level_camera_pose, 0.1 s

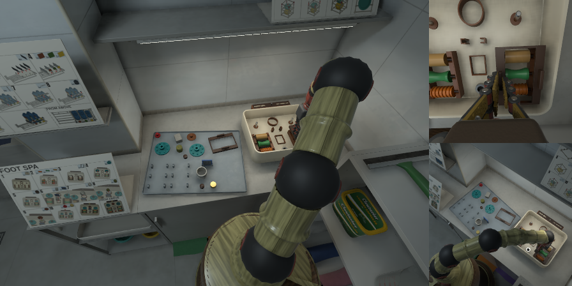R 427 805 658, -1 100 0, 99 1 15, 7. Base. Camera 1738, 0 81 59, 100 0 0
R607701415499600500599501515007 B500500500

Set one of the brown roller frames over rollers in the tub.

R607702415499600500599501515000
